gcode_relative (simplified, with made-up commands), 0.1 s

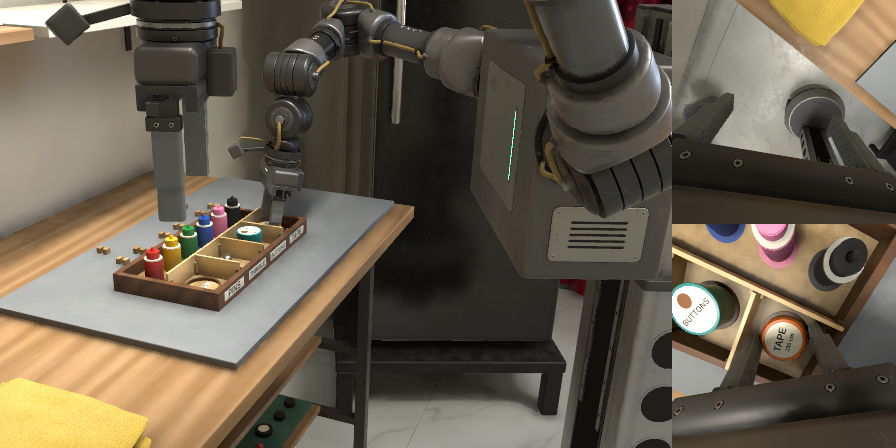R 482 -302 41, 18 6 -98, 28 -96 0, 55. L 499 406 352, 0 0 -100, 0 -100 0, 110. Camera 381 1012 549, -2 -93 -36, -100 1 2

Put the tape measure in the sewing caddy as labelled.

T1 G91 G1 X-0.8 Y0.1 Z1.4 A0.0 B0.0 C0.0 S61.3
